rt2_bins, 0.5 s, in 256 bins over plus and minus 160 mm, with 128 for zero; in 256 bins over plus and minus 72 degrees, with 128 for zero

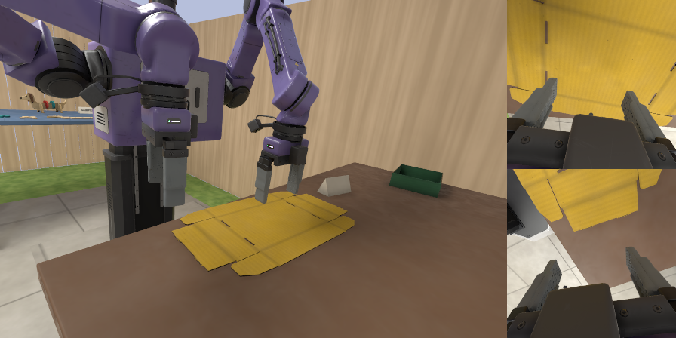R 420 -187 106, 0 0 -100, 97 -23 0, 94. L 462 60 58, -6 1 -100, -6 -100 -1, 94. Base. Camera 772 -368 254, -65 71 -27, 72 69 10

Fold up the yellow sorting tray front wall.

0 128 128 127 128 128 127 0 128 124 124 128 128 128 0 128 128 128
